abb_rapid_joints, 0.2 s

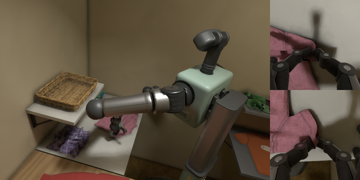R joints 14 1 -8 84 -62 -81 126, 539 -100 831, 19 12 -97, 56 -83 1, 0, tips 0 -11 144, 23 78 145, 0 5 148, -23 78 145. L joints 71 52 -109 109 -53 -24 53, 429 240 851, 10 -7 -99, -3 100 -8, 0, tips 0 6 145, 23 -89 140, 0 -12 146, -23 -78 145. Torso joints 865. Base. Camera -250 872 1833, 56 -64 -53, -69 -71 13
T_ROB_R: MoveAbsJ [14.0,1.0,-7.5,84.1,-62.4,-80.8,126.5], vmax, fine, tool0;
T_ROB_R: g_MoveTo 0.0;
T_ROB_R: Set_thumb [0.0,-10.6,143.8];
T_ROB_R: Set_index [23.0,77.6,144.9];
T_ROB_R: Set_middle [0.0,5.0,147.7];
T_ROB_R: Set_ring [-23.0,77.9,144.8];
T_ROB_L: MoveAbsJ [71.2,52.0,-109.0,109.5,-53.5,-24.0,52.8], vmax, fine, tool0;
T_ROB_L: g_MoveTo 0.0;
T_ROB_L: Set_thumb [0.0,5.6,144.7];
T_ROB_L: Set_index [23.0,-89.0,140.0];
T_ROB_L: Set_middle [0.0,-11.8,146.1];
T_ROB_L: Set_ring [-23.0,-77.8,144.9];
Set_torso [864.7];
Set_base [0.0,0.0,0.0];

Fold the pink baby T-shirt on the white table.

T_ROB_R: g_MoveTo 0.5;
T_ROB_R: Set_thumb [0.0,16.2,128.2];
T_ROB_R: Set_index [23.0,78.1,144.7];
T_ROB_R: Set_middle [0.0,-37.5,114.4];
T_ROB_R: Set_ring [-23.0,78.7,144.5];
T_ROB_L: MoveAbsJ [71.8,51.9,-107.5,110.9,-54.8,-23.8,56.8], vmax, fine, tool0;
T_ROB_L: g_MoveTo 0.5;
T_ROB_L: Set_thumb [0.0,-21.9,127.1];
T_ROB_L: Set_index [23.0,-88.6,140.6];
T_ROB_L: Set_middle [0.0,30.0,118.5];
T_ROB_L: Set_ring [-23.0,-78.2,144.7];
